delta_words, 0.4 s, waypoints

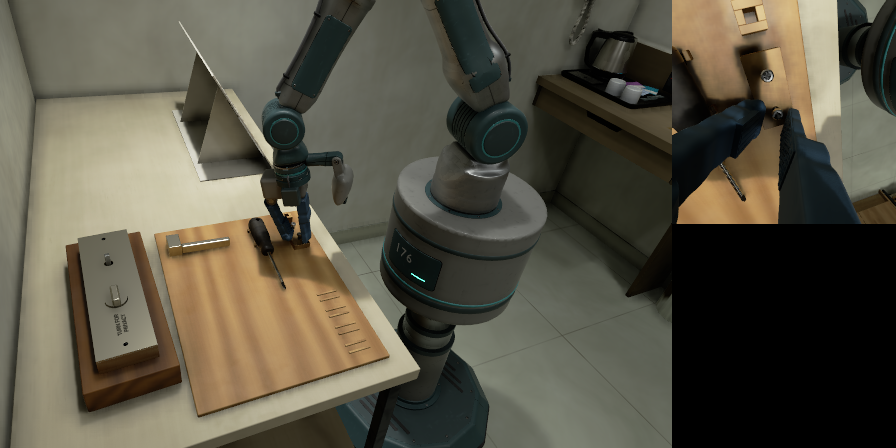R -1 619 794, 21 98 -2, 97 -21 -9, 20. Base. Camera 658, 7 59 80, 99 -11 0

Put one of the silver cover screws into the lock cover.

R left 1 down 8 tipaway 0 B500500500
